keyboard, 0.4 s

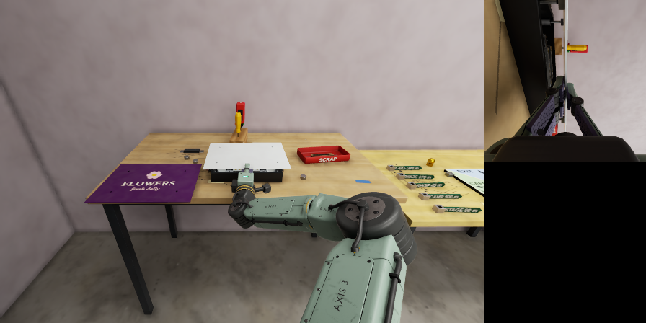R 20 436 744, 7 -3 100, 0 -100 -3, 3. Base. Camera 513, 0 48 88, 100 0 0

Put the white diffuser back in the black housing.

> a1 f3 x3
